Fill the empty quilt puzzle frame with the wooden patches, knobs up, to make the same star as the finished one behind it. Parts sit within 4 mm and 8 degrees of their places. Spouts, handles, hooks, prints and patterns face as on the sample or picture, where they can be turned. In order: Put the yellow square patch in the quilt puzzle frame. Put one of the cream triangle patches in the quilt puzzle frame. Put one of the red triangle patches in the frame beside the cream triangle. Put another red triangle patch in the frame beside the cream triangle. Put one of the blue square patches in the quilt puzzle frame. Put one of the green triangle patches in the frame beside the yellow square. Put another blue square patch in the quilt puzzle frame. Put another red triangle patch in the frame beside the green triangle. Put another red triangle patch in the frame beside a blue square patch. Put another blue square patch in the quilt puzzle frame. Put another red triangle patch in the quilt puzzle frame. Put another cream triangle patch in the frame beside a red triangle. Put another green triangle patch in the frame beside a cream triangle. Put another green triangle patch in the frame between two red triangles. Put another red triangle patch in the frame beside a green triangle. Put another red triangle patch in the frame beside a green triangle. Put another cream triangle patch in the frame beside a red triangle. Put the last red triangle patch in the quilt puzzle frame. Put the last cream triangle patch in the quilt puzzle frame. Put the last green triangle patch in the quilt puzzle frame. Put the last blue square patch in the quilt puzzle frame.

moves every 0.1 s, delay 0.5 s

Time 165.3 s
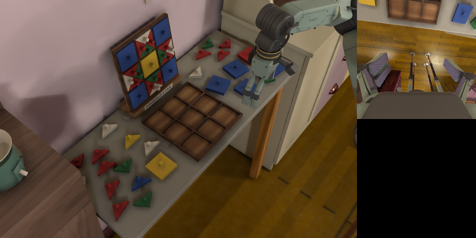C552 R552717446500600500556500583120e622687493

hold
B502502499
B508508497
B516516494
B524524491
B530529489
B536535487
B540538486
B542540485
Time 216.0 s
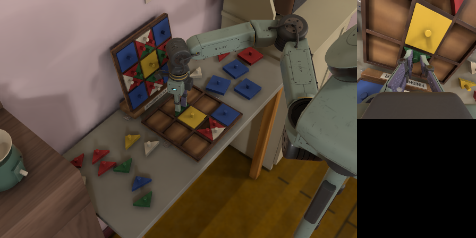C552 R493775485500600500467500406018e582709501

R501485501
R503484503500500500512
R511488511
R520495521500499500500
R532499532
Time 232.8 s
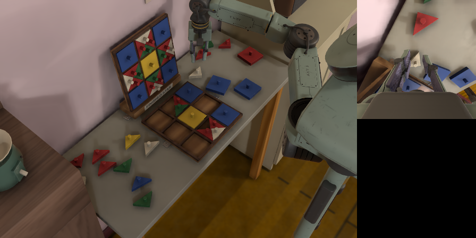C552 R514769548500600499600500497030e591720502

R498504500
hold
hold
R500507500
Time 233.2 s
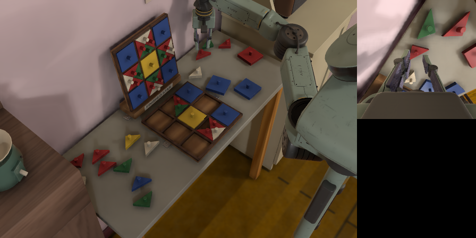C552 R517770562500600500600500498030e585720503

R500514500
R500516499
R500512500500500500470
R500506500
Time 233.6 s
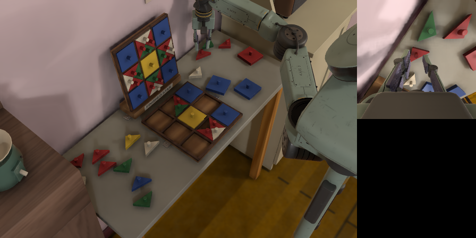C552 R517771562500600501600500498030e585721503

hold
hold
hold
hold
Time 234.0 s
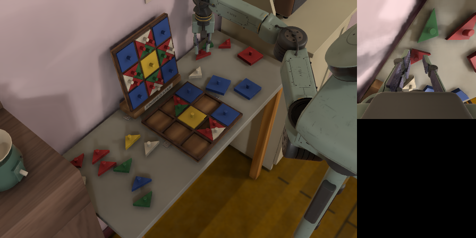C552 R517776562500600501600500498030e586723503

hold
hold
R500499500
R500495500
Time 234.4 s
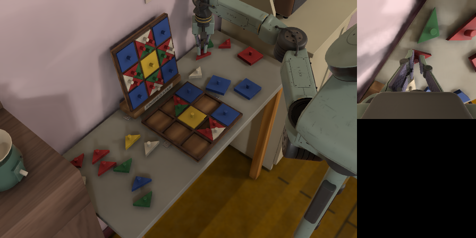C552 R517777562501600501600500498011e585724503

R500489499
R501479494
R501472487500498500500
R503475471500496500500
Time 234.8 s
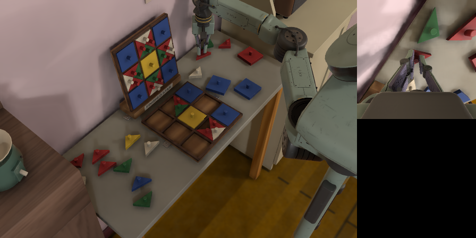C552 R517777562501600501600500498011e586724503

R504484454499494500500
R505493439499492500500
R506498432499491500500
R506501428499490500500
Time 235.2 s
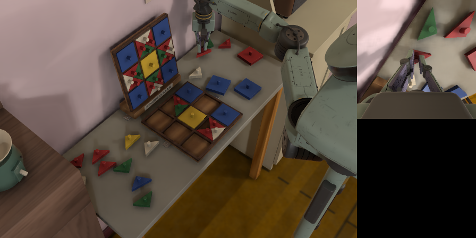C552 R517769559500600501600500499011e587720503

R506501428498490500500e526504494
R506501428498490500500e519504495
R506501428498490500500
R506501432499491500500
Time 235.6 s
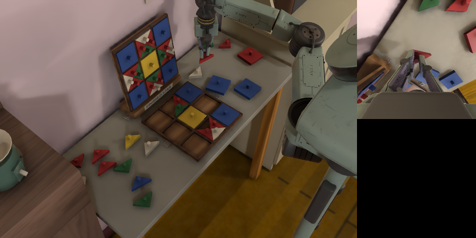C552 R519765537500600502600500510011e601717500

R505502440499492499500
R504508455498494499500
R502515474498497500500
R501517487
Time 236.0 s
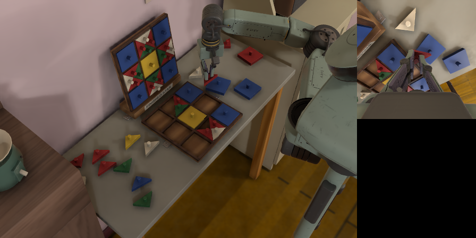C552 R521765507500600502597500524011e610718498

R500513495
R499507499500499500500
hold
hold
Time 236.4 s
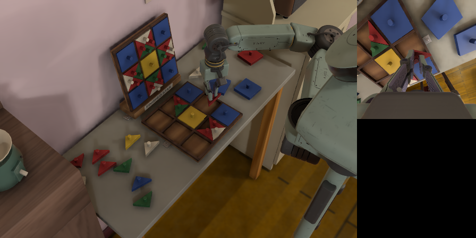C552 R523768489500600501595500532011e612719497

hold
R500501501500501500500
R500502501
R500503501500501500500
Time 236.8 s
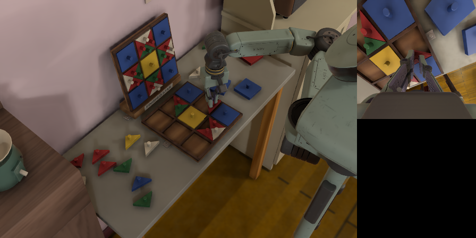C552 R523772488500600500595500533011e612720498

R500504500
R500504500
R499504500
R500504500
R501505500
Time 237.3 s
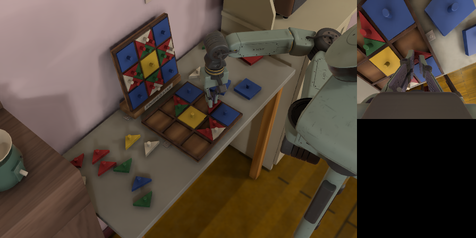C552 R523772488500600500595500532011e612721498

R501504499
hold
hold
R500501500
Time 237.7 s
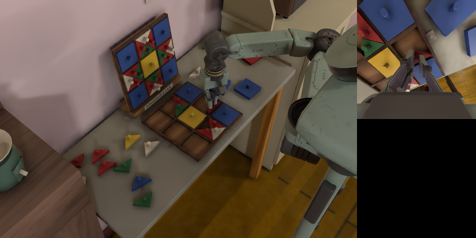C552 R522774488500600500595500531011e612722498

hold
R500501500500500500510
R500501500500500500508
hold
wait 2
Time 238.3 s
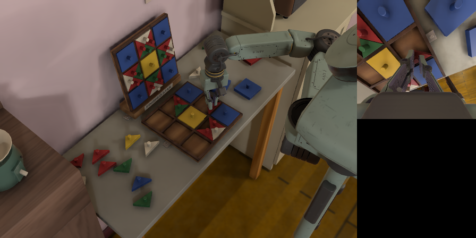C552 R523775488500600501595500531011e612722498

hold
R500496500
R500492500
R500486501
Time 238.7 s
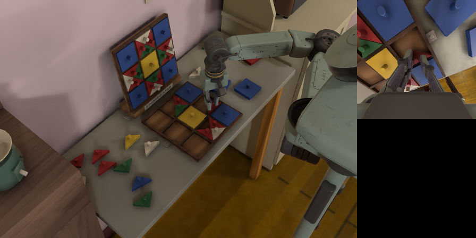C552 R523775488500600501595500531019e612722498

R501483503500500500511
R503487512
R507495523
R510499538500499500500
R513500549
R515500553500499500500
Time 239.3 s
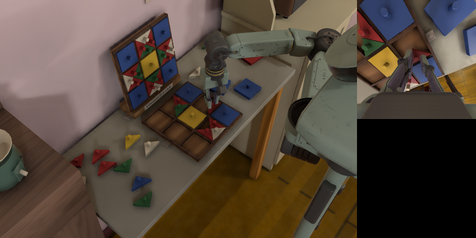C552 R523771488500600501595500531019e612720498

R513501547
R509503532
R506505520501499500500
R502505508
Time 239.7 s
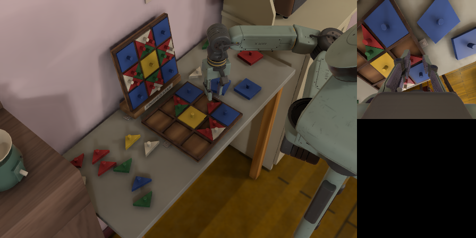C552 R526769500500600500595500532030e616721496

R500505502
hold
R500502500
hold
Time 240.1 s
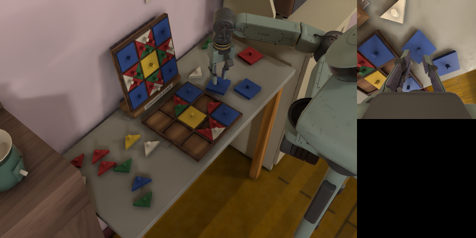C552 R531769516500600500594500533030e618722496

hold
R500507499
R500513499
R500515500
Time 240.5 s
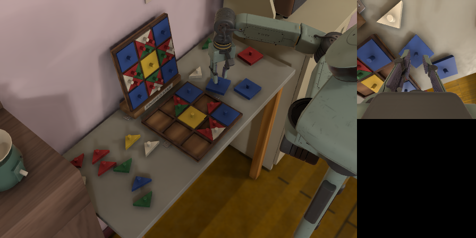C552 R531771518500600500594500534030e618723496

R500511500500500500470
R500506500
hold
hold
R500500500
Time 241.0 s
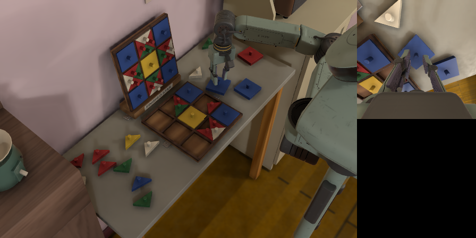C552 R531775517500600500594500534030e619725496

hold
hold
hold
hold
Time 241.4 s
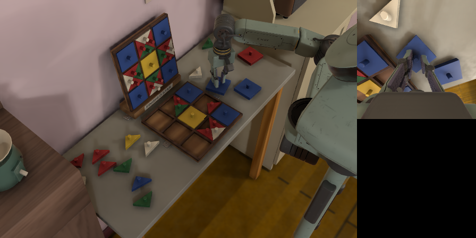C552 R531777517500600500594500534012e619726496

R500496500
R500490500
R497479497500501500500
R491472492500502500500
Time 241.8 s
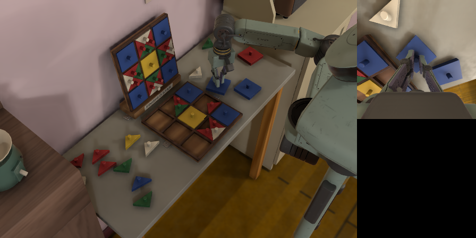C552 R531777517500600500594500534011e619726496

R478475482500503499500
R465483472500505499500
R454492463500506500500
R448497458500507501500
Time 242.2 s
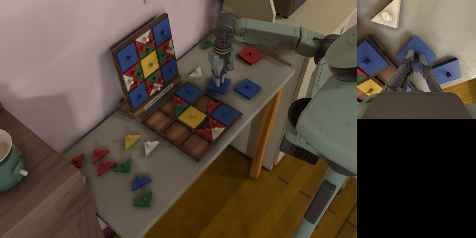C552 R531774517500600500594500534010e618724496

R447500457499508501500
R446500457499508500500
R446500457500508500500
R447500457500507501500
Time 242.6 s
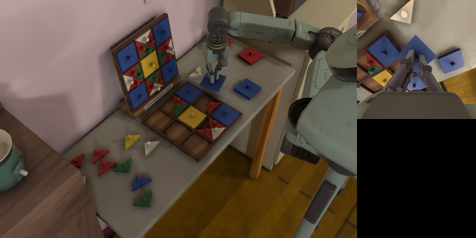C552 R521765509501600501596499528010e607718499

R451500459500507501500
R456502464500506501500
R468509474500505501500
R481515485
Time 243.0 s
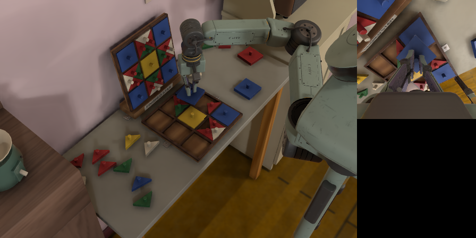C552 R498765491501600500598499517010e584714502

R492516494
R497512499
R500506500
hold
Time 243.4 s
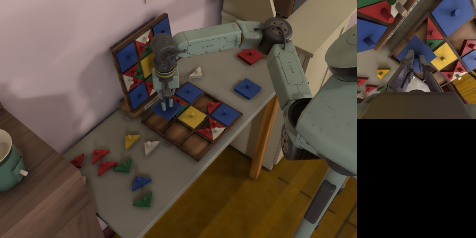C552 R479766475501600501600499508010e564712500

hold
hold
R500501501500501500500
R500502501500503500500
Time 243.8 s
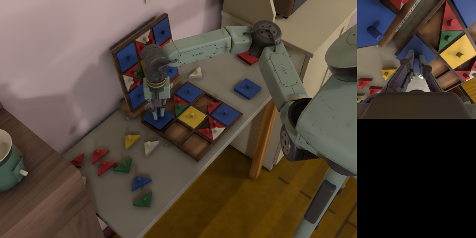C552 R475771472500600501600500507010e562715500

R500503501
R500504501
R500504500
R500505500
R500506501
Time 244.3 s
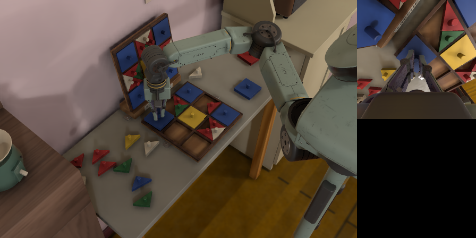C552 R476772473500600501600500506010e562715500

R500504500
R500503500
hold
hold
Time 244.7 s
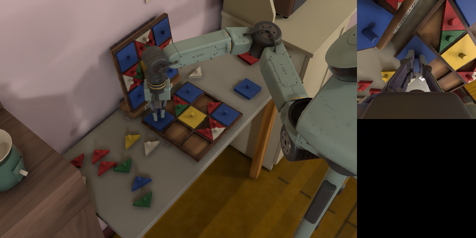C552 R476773473500600501600500504010e562715500

R500501501500501500510
R500501501500501500508
R500501501500500500500
hold
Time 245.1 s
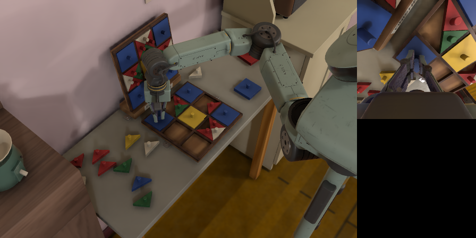C552 R476775473500600501600500504010e562716500

hold
hold
R500496499
R500491499
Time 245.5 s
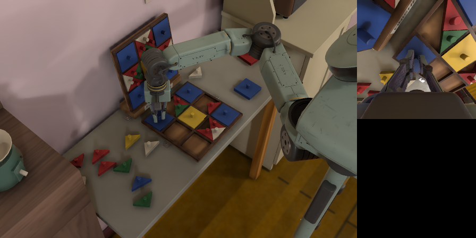C552 R476775473500600501600500504019e562716500

R499485499
R497483497500500500512
R489488489500499500500
R480495479500498500500
R468500466500497500500
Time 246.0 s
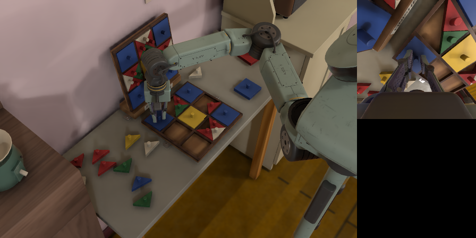C552 R476774473500600500600500504018e562715500

R460501457500496500500
R455500450500496500500
R453500449500496500500
R452499449500495501500
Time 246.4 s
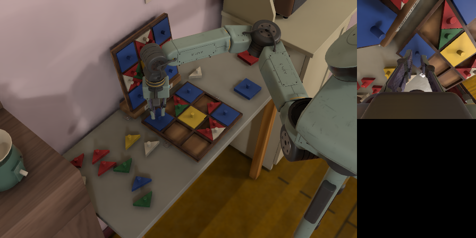C552 R473769470500600500600500505026e557713498

R454500451500495501500
R457500453500496501500
R463501460500497501500
R474502472500497501500
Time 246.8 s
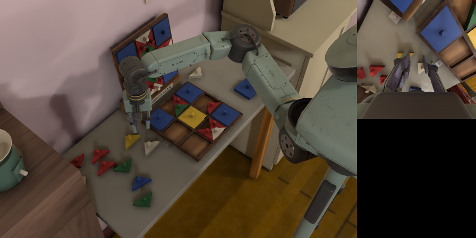C552 R456769452501600500600499510030e535713488

R484504483
R493506493
R498506499
R500504501
